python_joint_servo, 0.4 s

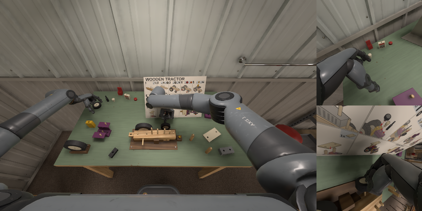R joints 71 18 -93 64 80 -90 101, 531 -51 876, -62 4 -78, 53 -71 -46, 0, tips 25 42 81, 23 46 123, 6 44 75, -13 40 67. L joints 23 68 -33 81 90 -42 1, 608 422 945, -6 -30 -95, -99 11 3, 54, tips 17 2 124, 28 -93 125, 6 -44 75, -13 -40 67. Torso joints 776. Base. Head 0 50. Camera 127 1 1527, 64 0 -77, 0 -100 0
right.servo_j([1.241, 0.321, -1.616, 1.123, 1.402, -1.566, 1.761])
right.gripper.move(0.000)
right.move_thumb(0.025, 0.042, 0.081)
right.move_index(0.023, 0.046, 0.123)
right.move_middle(0.006, 0.044, 0.075)
right.move_ring(-0.013, 0.040, 0.067)
left.servo_j([0.409, 1.193, -0.578, 1.420, 1.570, -0.735, 0.016])
left.gripper.move(0.054)
left.move_thumb(0.017, 0.002, 0.124)
left.move_index(0.028, -0.093, 0.125)
left.move_middle(0.006, -0.044, 0.075)
left.move_ring(-0.013, -0.040, 0.067)
torso.move(0.776)
base.move(0.000, 0.000, 0.000)
head.move(0.002, 0.873)

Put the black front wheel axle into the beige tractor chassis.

right.servo_j([1.220, 0.242, -1.597, 0.957, 1.461, -1.607, 1.706])
right.move_thumb(0.025, 0.044, 0.079)
right.move_index(0.023, 0.048, 0.124)
right.move_middle(0.006, 0.043, 0.075)
left.servo_j([0.431, 1.159, -0.649, 1.349, 1.432, -0.612, 0.359])
left.move_index(0.029, -0.093, 0.125)
